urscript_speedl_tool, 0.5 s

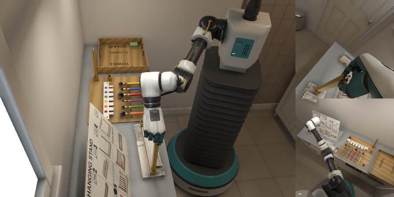R 77 763 599, 1 100 -1, 17 -2 -99, 3, tips 16 35 124, 16 61 125, 7 45 63, -10 42 56, -22 42 51. Base. Camera 1016, 4 68 73, 100 -6 0

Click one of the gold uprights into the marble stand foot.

speedl(in_tool([0.001, 0.000, 0.023, -0.01, -0.01, 0.02]), a=5)
rq_move(255)
set_thumb([0.000, 0.000, 0.000])
set_index([0.000, 0.000, 0.000])
set_middle([0.000, 0.000, 0.000])
set_ring([0.000, 0.000, 0.000])
set_little([0.000, 0.000, 0.000])
set_base([0.000, 0.000, 0.000])
